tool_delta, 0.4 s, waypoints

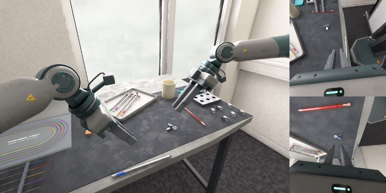R 125 312 503, -61 78 -17, 15 -9 -98, 26. L -56 323 343, 50 83 24, 46 -2 -89, 18. Camera 409, -1 46 89, 100 3 0

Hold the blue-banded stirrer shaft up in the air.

R521508519511504496500 L474545504495508512500
